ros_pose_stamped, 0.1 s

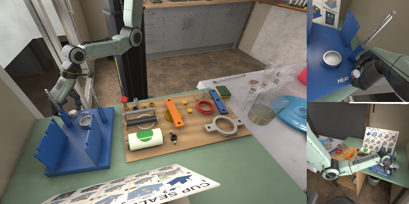R 252 -544 836, 0 0 -100, 29 -96 0, 37, tips 20 28 148, 31 83 150, 8 83 150, -13 51 73. Camera 851 -519 1328, -57 44 -69, 62 79 -1
pose: {position: {x: 0.2519, y: -0.5438, z: 0.8356}, orientation: {x: 0.989, y: 0.146, z: 0.001, w: 0.000}}
gripper: {position: 0.0365}
thumb: {thumb_x: 0.0198, thumb_y: 0.0276, thumb_z: 0.1484}
index: {index_x: 0.0312, index_y: 0.0829, index_z: 0.1501}
middle: {middle_x: 0.0084, middle_y: 0.0835, middle_z: 0.1497}
ring: {ring_x: -0.0135, ring_y: 0.0505, ring_z: 0.0731}

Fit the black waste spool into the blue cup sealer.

pose: {position: {x: 0.2520, y: -0.5440, z: 0.8465}, orientation: {x: 0.989, y: 0.146, z: 0.001, w: 0.000}}
gripper: {position: 0.0343}
thumb: {thumb_x: 0.0194, thumb_y: 0.0291, thumb_z: 0.1485}
index: {index_x: 0.0312, index_y: 0.0819, index_z: 0.1501}
middle: {middle_x: 0.0079, middle_y: 0.0826, middle_z: 0.1497}
ring: {ring_x: -0.0135, ring_y: 0.0494, ring_z: 0.0774}
